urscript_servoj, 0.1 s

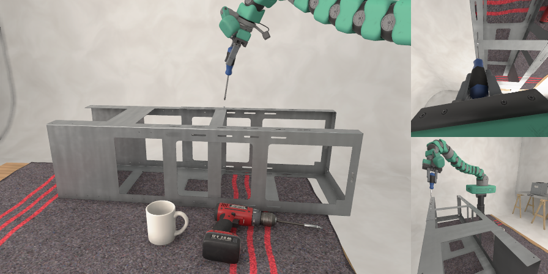R joints 72 29 -12 -6 14 32 -55, 576 -618 1182, 40 -12 -91, -16 97 -20, 29. Torso joints 477. Camera 520 536 1257, 12 -95 -30, -99 -12 0
servoj([1.2572, 0.5015, -0.2116, -0.1130, 0.2432, 0.5668, -0.9576])
rq_move(188)
set_torso([0.477])

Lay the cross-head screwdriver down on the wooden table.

servoj([1.3374, 0.4946, -0.2810, -0.1220, 0.2257, 0.5836, -0.8795])
rq_move(200)
